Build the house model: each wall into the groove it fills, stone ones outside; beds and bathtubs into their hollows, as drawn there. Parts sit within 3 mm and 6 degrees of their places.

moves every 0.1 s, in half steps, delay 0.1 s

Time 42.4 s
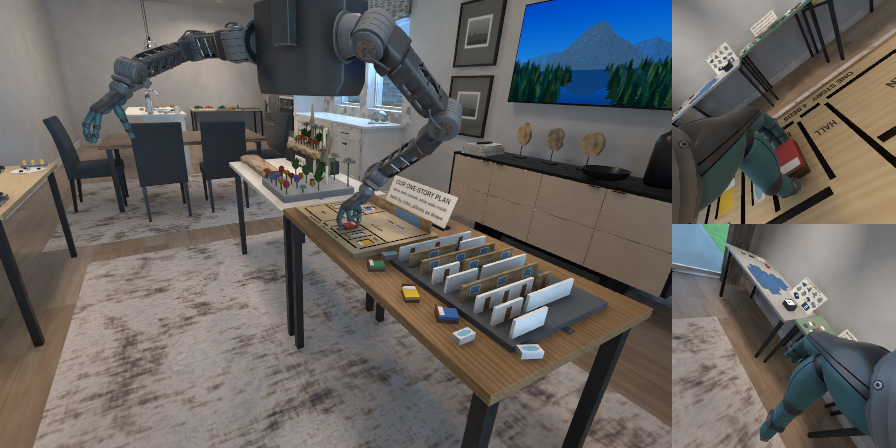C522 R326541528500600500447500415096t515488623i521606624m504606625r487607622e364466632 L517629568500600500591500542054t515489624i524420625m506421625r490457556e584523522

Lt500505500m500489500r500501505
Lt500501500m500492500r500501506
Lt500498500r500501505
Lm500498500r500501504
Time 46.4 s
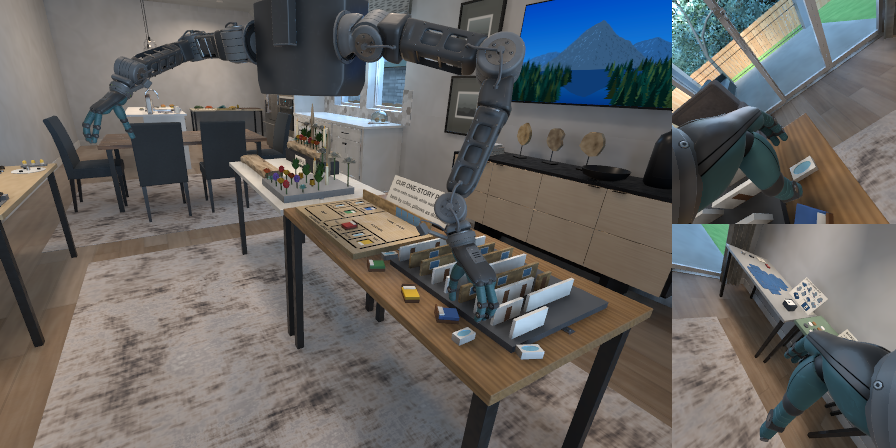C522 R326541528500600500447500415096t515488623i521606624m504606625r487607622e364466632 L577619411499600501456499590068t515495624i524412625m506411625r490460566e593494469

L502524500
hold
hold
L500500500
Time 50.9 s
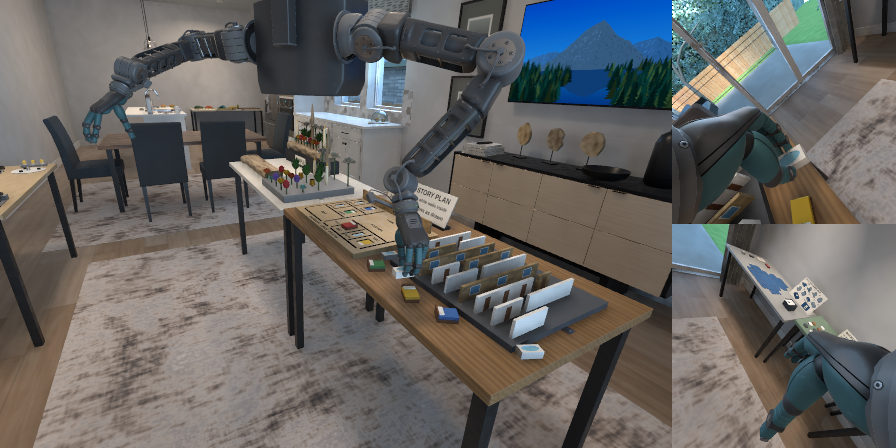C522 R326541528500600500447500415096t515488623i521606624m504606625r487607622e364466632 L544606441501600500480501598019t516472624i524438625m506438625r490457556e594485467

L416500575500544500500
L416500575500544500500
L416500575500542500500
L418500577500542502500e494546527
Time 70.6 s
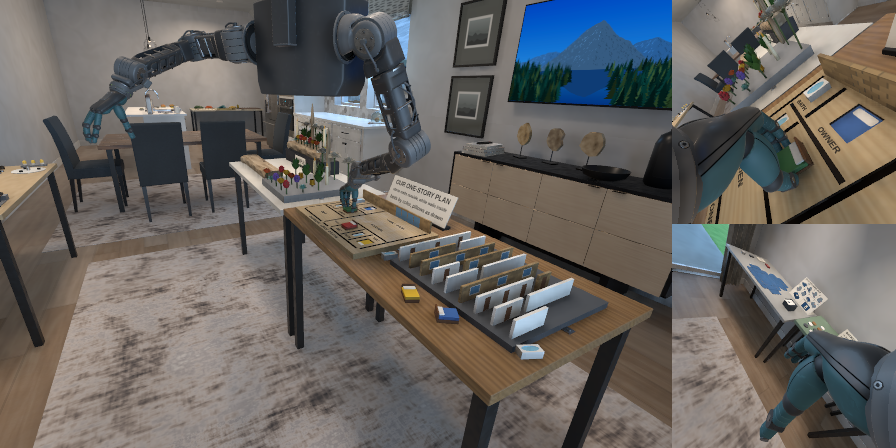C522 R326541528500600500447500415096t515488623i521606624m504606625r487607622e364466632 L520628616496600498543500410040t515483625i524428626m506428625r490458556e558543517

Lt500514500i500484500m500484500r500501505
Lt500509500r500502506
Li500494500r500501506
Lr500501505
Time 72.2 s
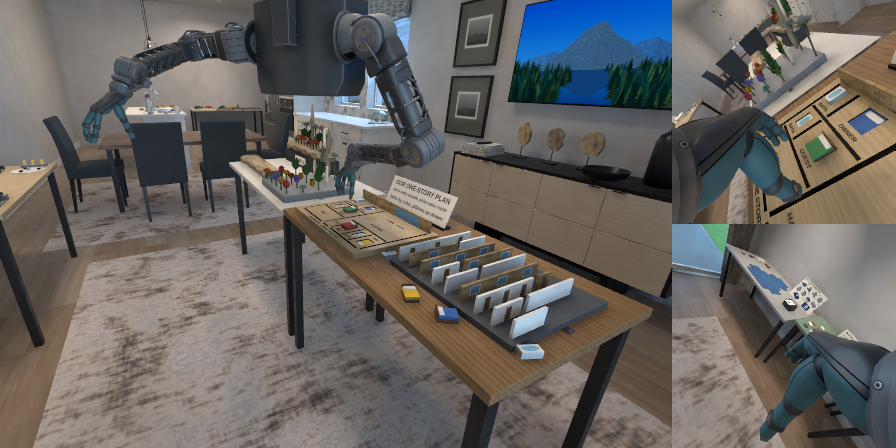C522 R326541528500600500447500415096t515488623i521606624m504606625r487607622e364466632 L514607601496600498547500412067t515494625i524413626m506412625r490460566e564540503

L459502395500470500500e527474443
L459502395500462500500e534470453
L459502395498458500500e535468463
L457500395498458500500
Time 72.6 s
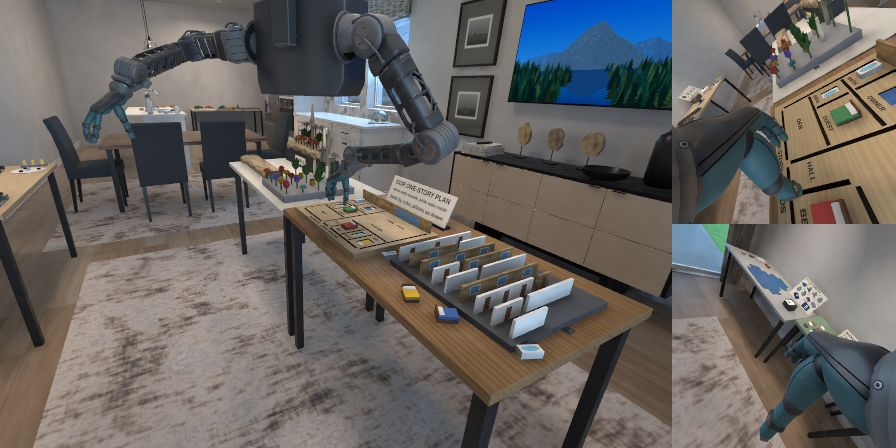C522 R326541528500600500447500415096t515488623i521606624m504606625r487607622e364466632 L504608576498600497569499428067t515494625i524413626m506412625r490460566e572534488

L457500395500458500500
L459502395500456502500
L463500395500456502500
L467500394500456500500
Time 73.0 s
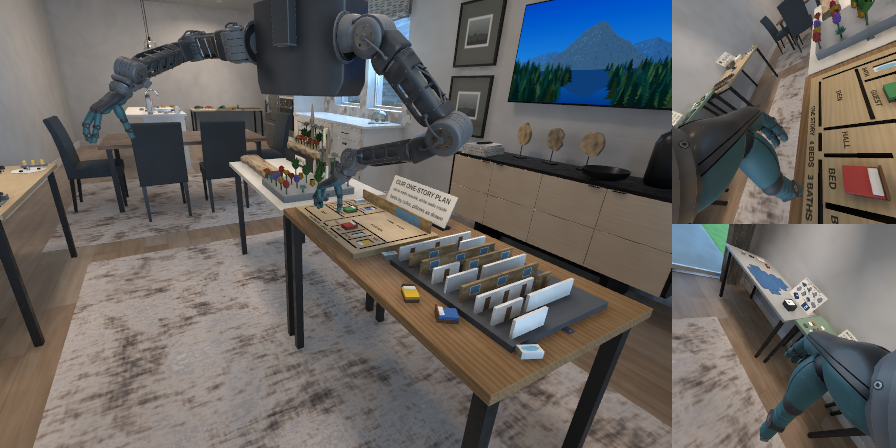C522 R326541528500600500447500415096t515488623i521606624m504606625r487607622e364466632 L496608556499600497587500450067t515494625i524413626m506412625r490460566e577528484

L471500392498456500500e516474481
L477500392498456500500
L485500389500456500500
L495500388500458500500
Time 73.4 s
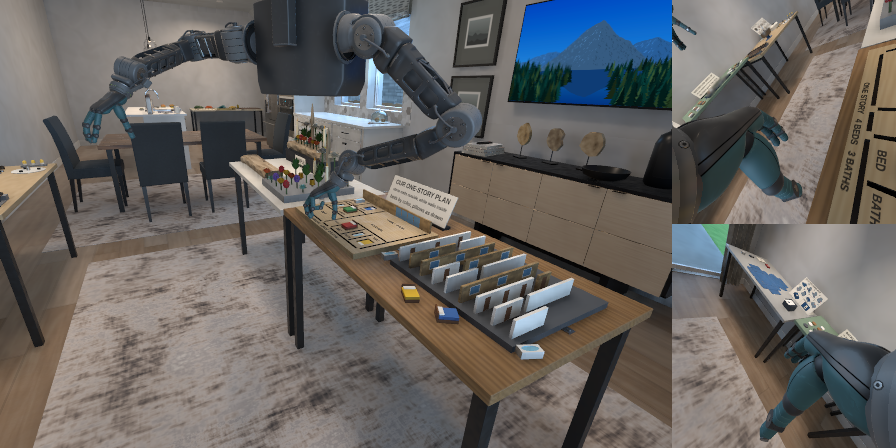C522 R326541528500600500447500415096t515488623i521606624m504606625r487607622e364466632 L491607533500600497598500480067t515494625i524413626m506412625r490460566e581522480

L503500389500458500500
L513500391500456500500
L523500392500456500500
L533500395500458500500
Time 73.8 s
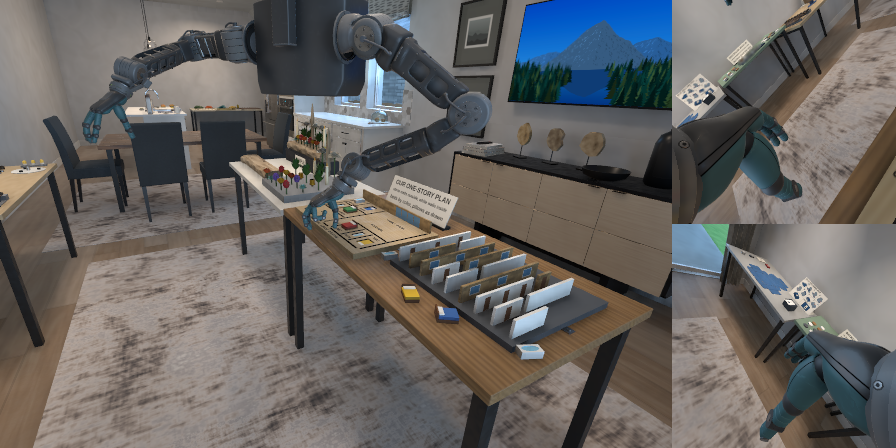C522 R326541528500600500447500415096t515488623i521606624m504606625r487607622e364466632 L493607507501600498599499516067t515494625i524413626m506412625r490460566e587512476

L542500398500458502500
L550500401498456502500
L560502407500456500500e516448479
L567502412500456500500e512448475
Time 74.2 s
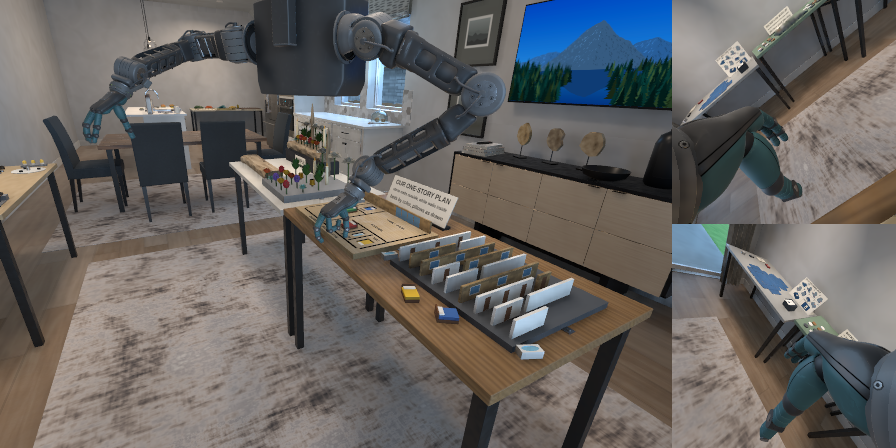C522 R326541528500600500447500415096t515488623i521606624m504606625r487607622e364466632 L502607488501600499590500543067t515494625i524413626m506412625r490460566e591504473

L573500416500456500500
L578500423500456500500
L582500427500456500500
L584502431500456500500
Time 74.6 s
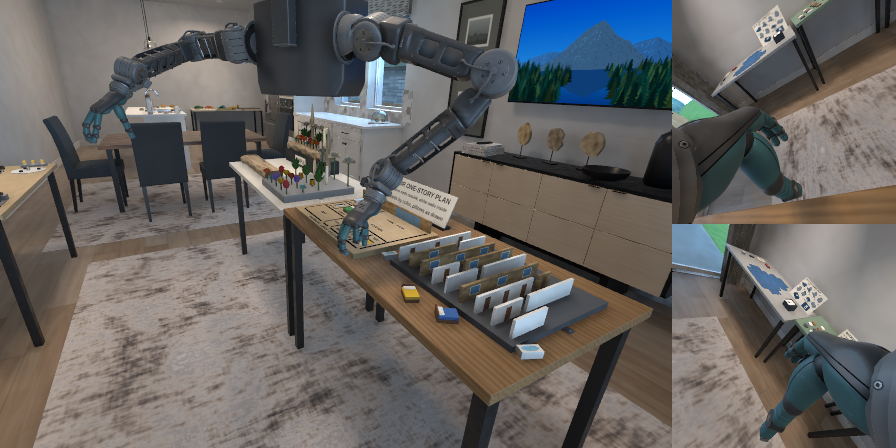C522 R326541528500600500447500415096t515488623i521606624m504606625r487607622e364466632 L518607471501600499572499569067t515494625i524413626m506412625r490460566e593493468

L589502432500456500500
L589500432500456502500
L589500434500456502500
L589502434500458500500
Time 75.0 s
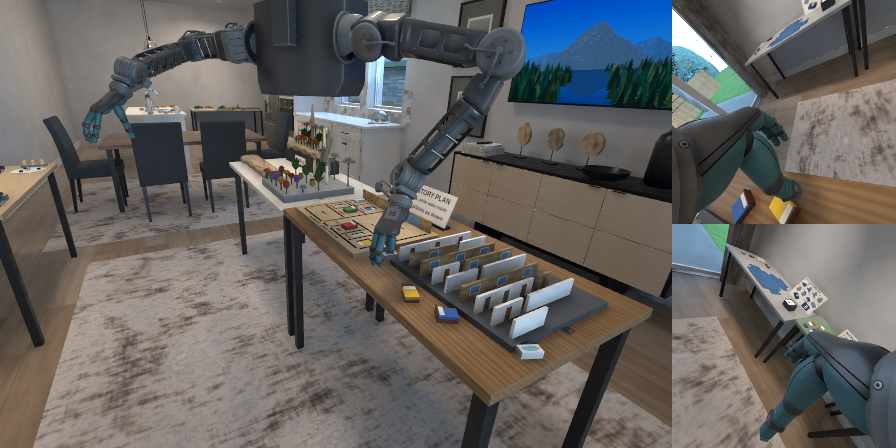C522 R326541528500600500447500415096t515488623i521606624m504606625r487607622e364466632 L540608455501600500543500590067t515494625i524413626m506412625r490460566e593481464

L589502434500462500500
L589500432500466500500
L591500432500472500500
L587510434500480500500
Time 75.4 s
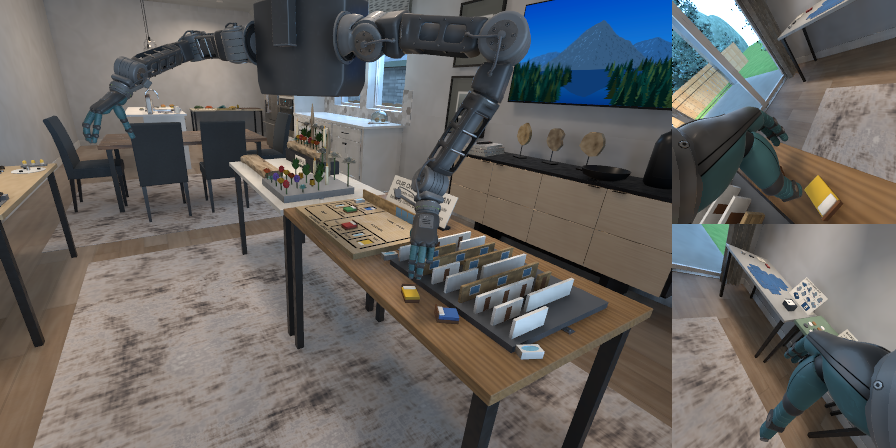C522 R326541528500600500447500415096t515488623i521606624m504606625r487607622e364466632 L559608440500600500519500598067t515494625i524413626m506412625r490460566e593474461

L583528439500488500500
L566550452
L542570470
L519570486
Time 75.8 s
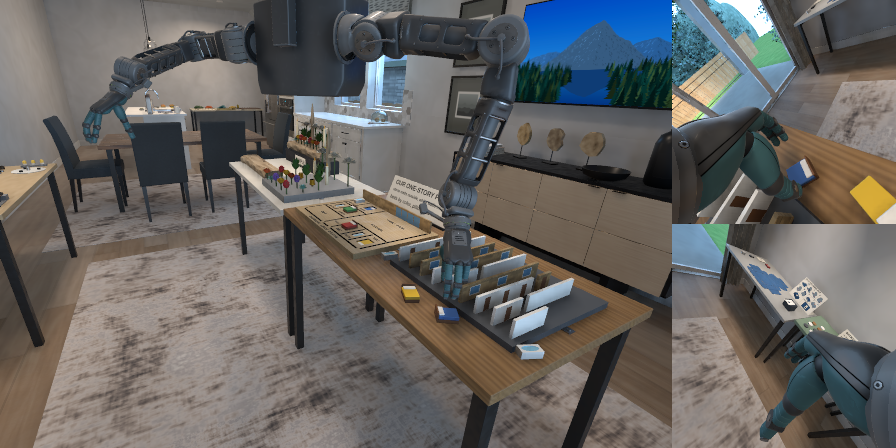C522 R327541528500600500447500415096t515488623i521606624m504606625r487607622e364466632 L573617430500600500514500599067t515494625i524413626m506412625r490460566e593481464

L506548498
L502524498
hold
hold
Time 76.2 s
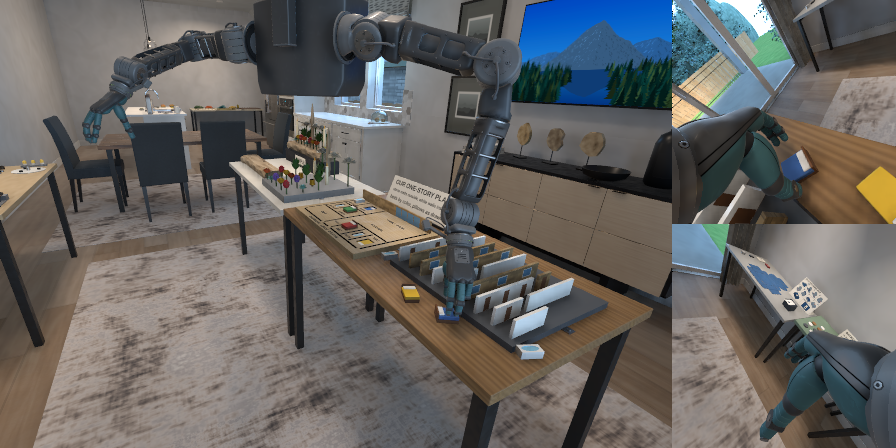C522 R326541528500600500447500415096t515488623i521606624m504606625r487607622e364466632 L574624430500600500514500599067t515494625i524413626m506412625r490460566e593488466

hold
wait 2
L504518502500498498500t500496500i499503500m500505500
L506536501
L502540504t500496500i500503500m500505500
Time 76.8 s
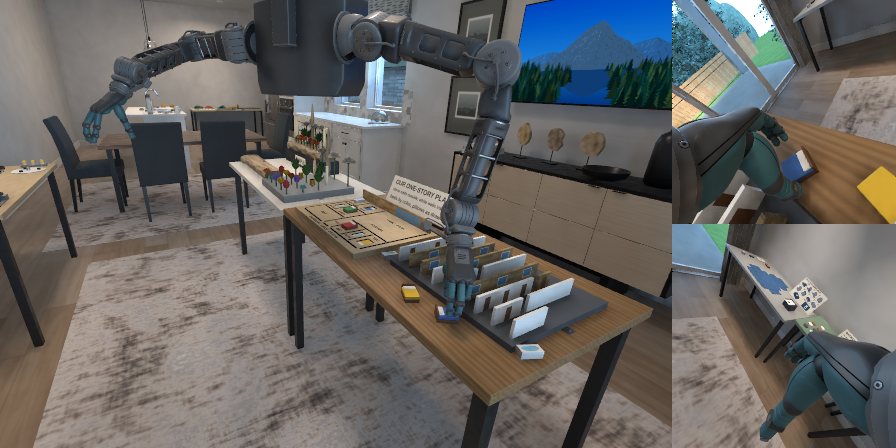C522 R327541528500600500447500415096t515488623i521606624m504606625r487607622e364466632 L574625430501600500513500599066t515494625i524413626m506413625r490460566e593490467

L502530502t500496500i500503500m500505500
L502516500t500496500i500504500m500505500
L500506500t500496500i500504500m500505500
Lt500496500i500504500m500505500
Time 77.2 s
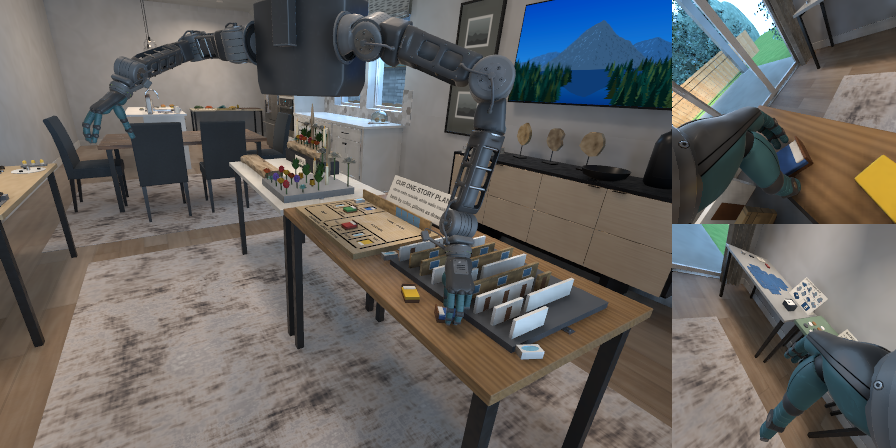C522 R326541528500600500447500415096t515488623i521606624m504606625r487607622e364466632 L575632430501600500513500599055t515489625i524417626m506420626r490460566e593496470

Lt500496500i500505500m500505500
Lt500496500i500505500m500505500
Lt500496500i500506500m500505500
Lt500496500i500506500m500505500
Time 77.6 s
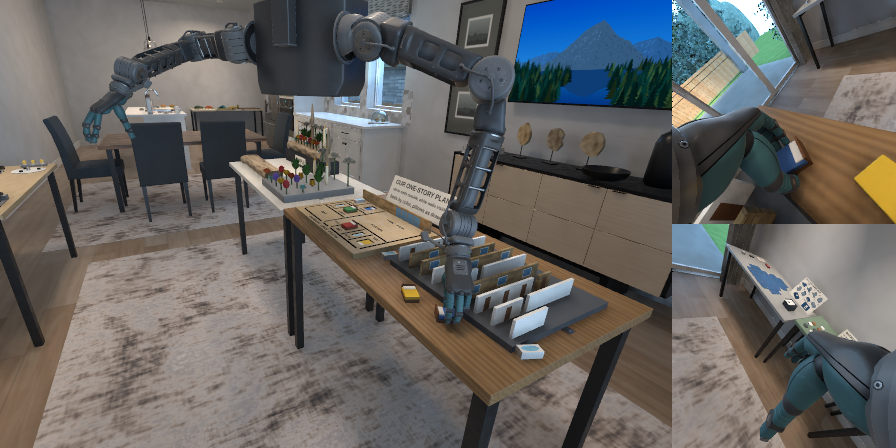C522 R326541528500600500447500415096t515488623i521606624m504606625r487607622e364466632 L575632430501600500513500599045t515484625i524423626m506426626r490460566e593497470

Lt500496500i500506500m500506500
Lt500499500i500507500m500501500
Li500507500
Lt500494499i500503499m500503499
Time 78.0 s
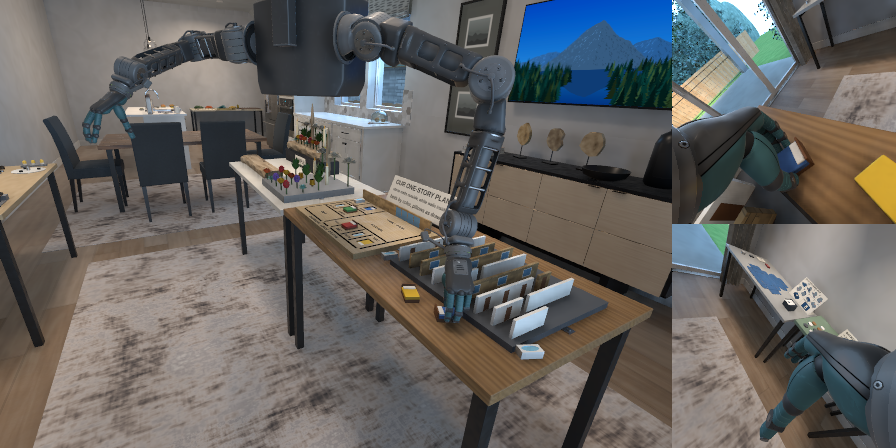C522 R326541528500600500447500415096t515488623i521606624m504606625r487607622e364466632 L575632430501600500513500599038t515483625i524430626m506430626r490460566e593496470

Lt501487498i499504498m500506498r500500497
Lt502482497i499506498m500508498
Lr500500497
L500498500i499508499r500500497
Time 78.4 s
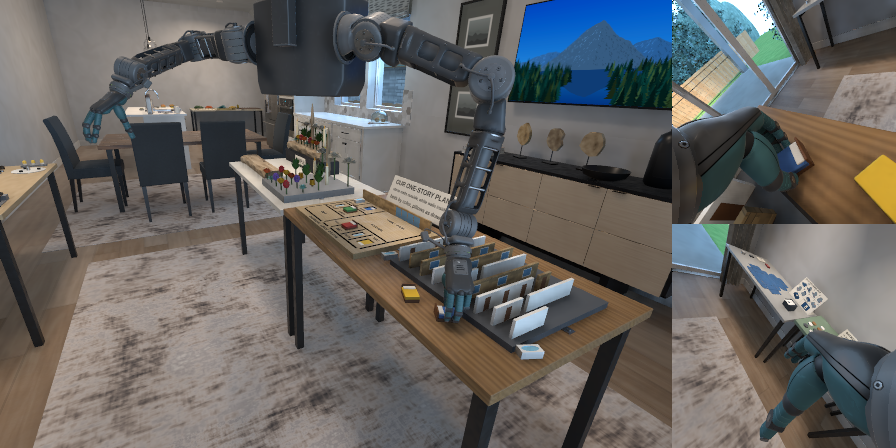C522 R326541528500600500447500415096t515488623i521606624m504606625r487607622e364466632 L575632430501600500513500599036t515481625i524430625m506431626r490460563e593496470

L500482500t501484497i499508498m500508497
L498460500r500500497
L494432502
L489412509r500499497
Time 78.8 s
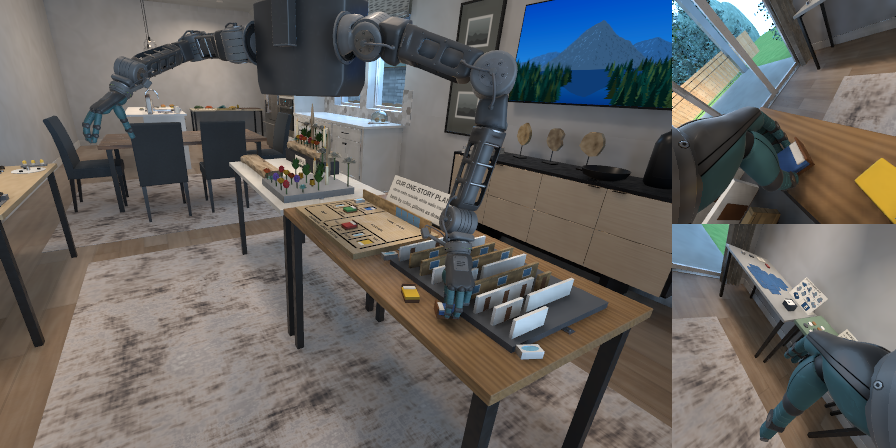C522 R326541528500600500447500415096t515488623i521606624m504606625r487607622e364466632 L574626430501600500513500599035t515481625i524431625m507431625r490460560e594488467

L474406524
L457416542500502500500
L437448562500506500500r500499498
L426478573500512502500
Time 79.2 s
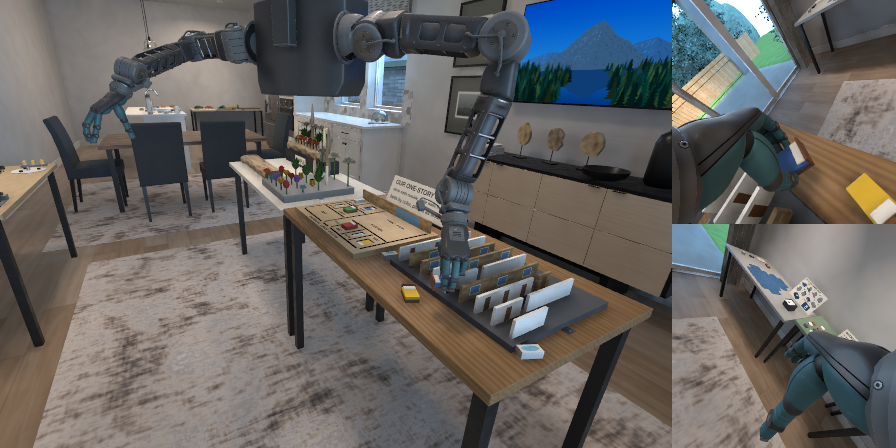C522 R326541528500600500447500415096t515488623i521606624m504606625r487607622e364466632 L568608436502600499514500599035t515481625i524431625m507431625r490459558e592472460

L418496579500518502500
L418498579500526500500r500499499
L418500579500534500500
L418500579502538500500
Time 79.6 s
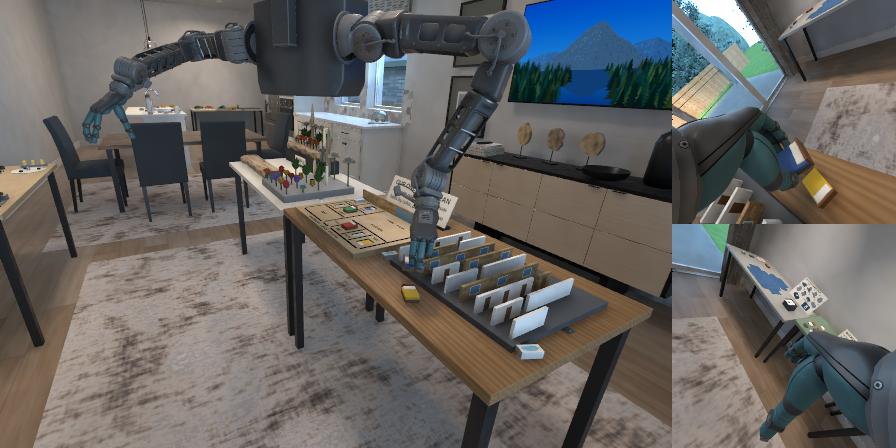C522 R326541528500600500447500415096t515488623i521606624m504606625r487607622e364466632 L553606450501600499526500597035t515481625i524431625m507431625r490458556e593476462

L418500579500540500500
L420500577500542502500
L420500577500544502500
L420498577500544500500
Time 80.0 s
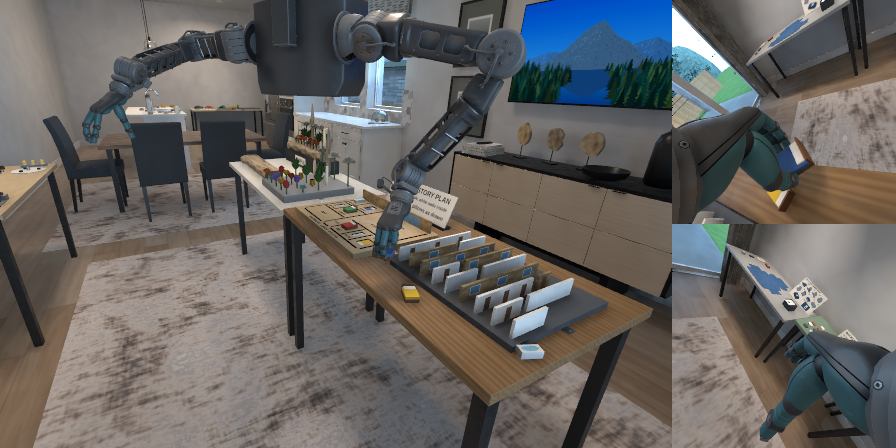C522 R326541528500600500447500415096t515488623i521606624m504606625r487607622e364466632 L533607469501600499556500583035t515481625i524431625m507431625r490457556e594486467

L423498581500542500500
L427500584500542500500
L431500588502542502500
L438500592502542500500
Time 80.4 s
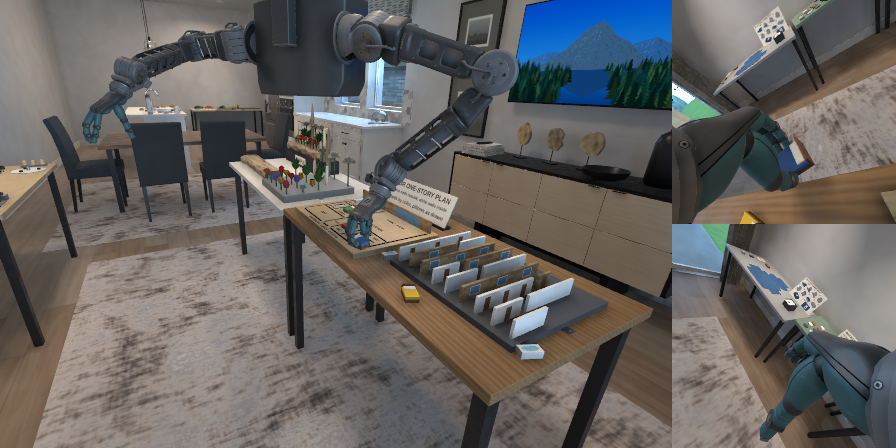C522 R326541528500600500447500415096t515488623i521606624m504606625r487607622e364466632 L519607484501600499577500564035t515481625i524431625m507431625r490457556e595493471

L446500597500544500500e490548523
L450500601500544500500
L460500602500542500500
L469500607502542500500
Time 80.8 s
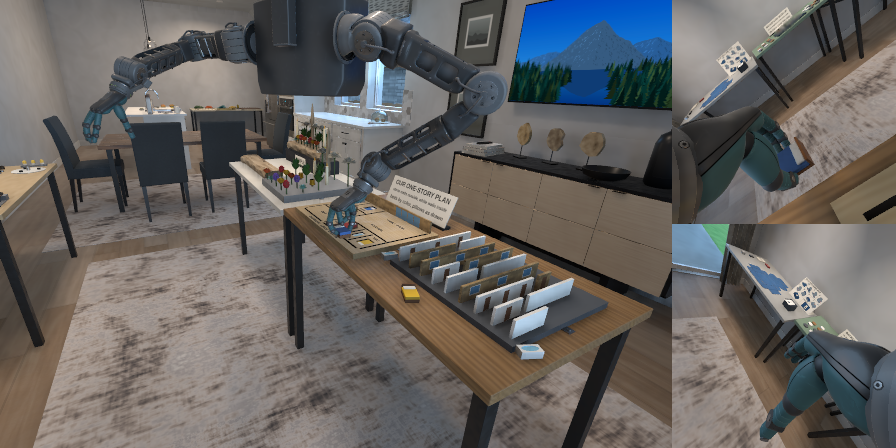C522 R326541528500600500447500415096t515488623i521606624m504606625r487607622e364466632 L505607507501600499594500533035t515481625i524431625m507431625r490457556e592506479

L479500610502542500500
L489500609500542500500
L499502612500544500500
L510500614502544500500e486530521
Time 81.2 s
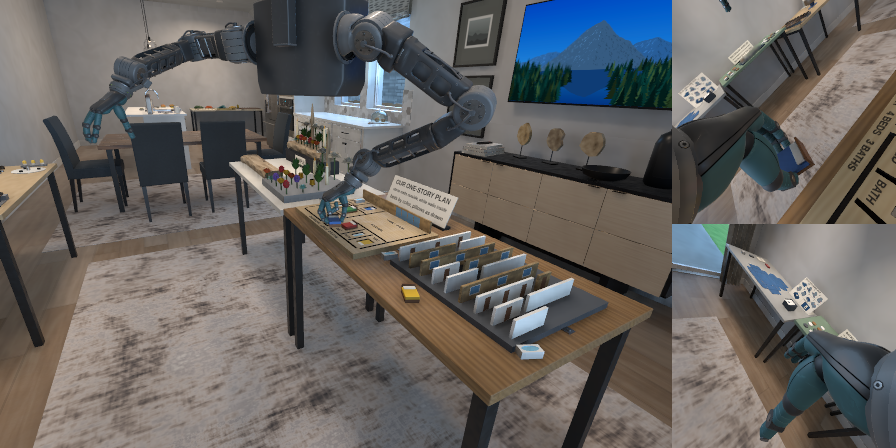C522 R326541528500600500447500415096t515488623i521606624m504606625r487607622e364466632 L501607531500600499600500503035t515481625i524431625m507431625r490457556e590514485

L517500611502542500500e485528517
L525500608500542500500
L533500606500542500500
L541500605502542500500
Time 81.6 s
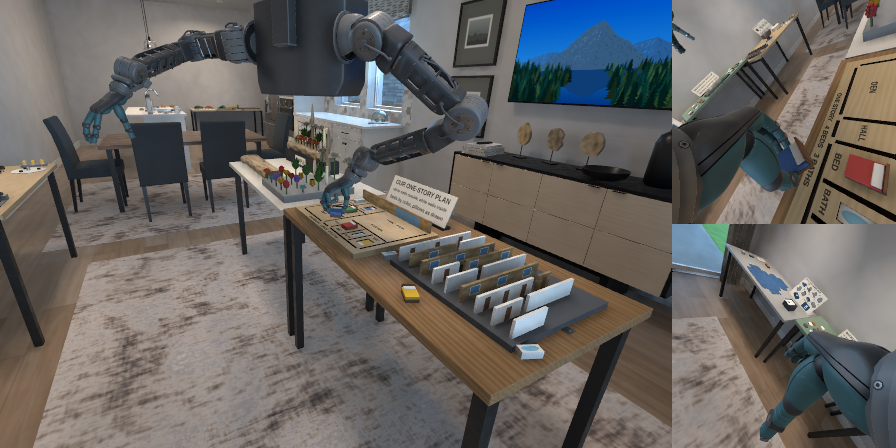C522 R326541528500600500447500415096t515488623i521606624m504606625r487607622e364466632 L504607552500600499597500475035t515481625i524431625m507431625r490457556e587519489

L547502602502544500500
L551500600502544498500
L553500600502542498500e482526520
L555500600502542500500e478528522
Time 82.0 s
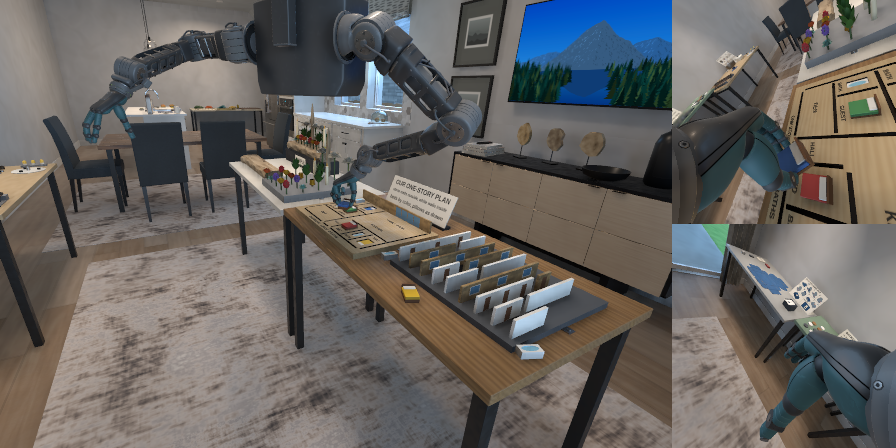C522 R326541528500600500447500415096t515488623i521606624m504606625r487607622e364466632 L515606576500600500582500442035t515481625i524431625m507431625r490457556e584524495

L554500598500542500500e476528528
L557498600500542498500e475528534
L555498600502538498500
L555500600502534498500
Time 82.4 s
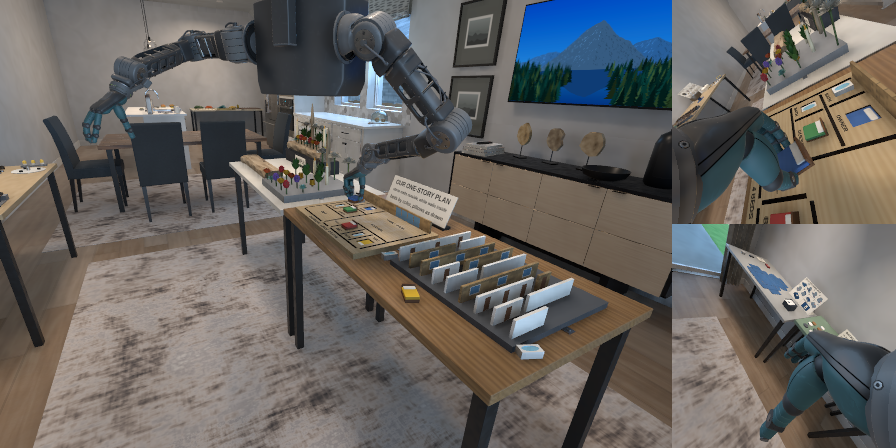C522 R326541528500600500447500415096t515488623i521606624m504606625r487607622e364466632 L527607597499600499560500420035t515481625i524431625m507431625r490457556e579530502

L557500600502528500500
L554504598502520500500
L552522592500512498500e480510568
L545546580500506498500
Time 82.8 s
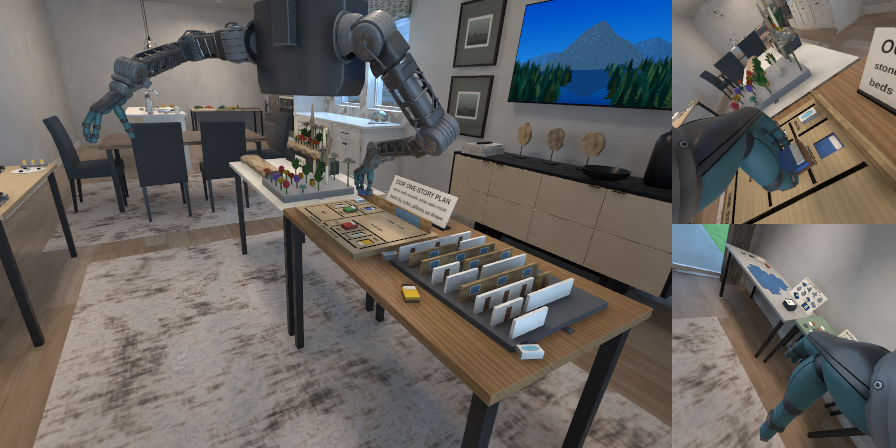C522 R326541528500600500447500415096t515488623i521606624m504606625r487607622e364466632 L537607616499600500546501411035t515481625i524431625m507431625r490457556e576532512

L531568556
L519578531
L507562509
L500536502
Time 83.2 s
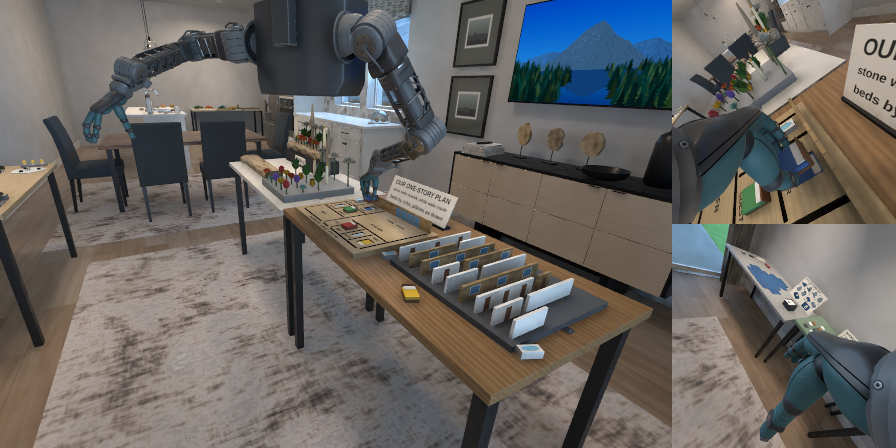C522 R327541528500600500447500415096t515488623i521606624m504606625r487607622e364466632 L544620628500600500543500410035t515481625i524431625m507431625r490457556e570534525

L502516500
hold
hold
hold
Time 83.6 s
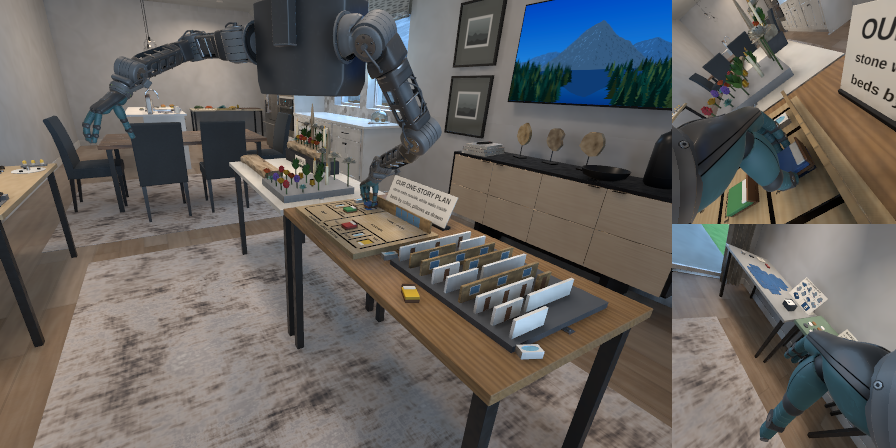C522 R326541528500600500447500415096t515488623i521606624m504606625r487607622e364466632 L544625628500600500543500410035t515481625i524431625m507431625r490457556e569535527

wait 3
L498504500500504502500
L496508500500508502500
L496512500
L498514500
